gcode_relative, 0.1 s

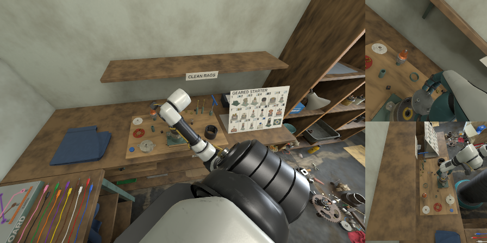R 423 -352 227, 0 0 -100, 85 -52 1, 49, tips 15 13 125, 24 77 126, 6 77 125, -10 42 56, -22 41 51. Base. Head -44 49. Camera 49 -59 724, 47 -46 -75, -69 -72 0

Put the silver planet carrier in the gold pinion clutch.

G91 G1 X-1.8 Y-0.5 Z-2.1 A0.0 B0.0 C0.0 S34.3
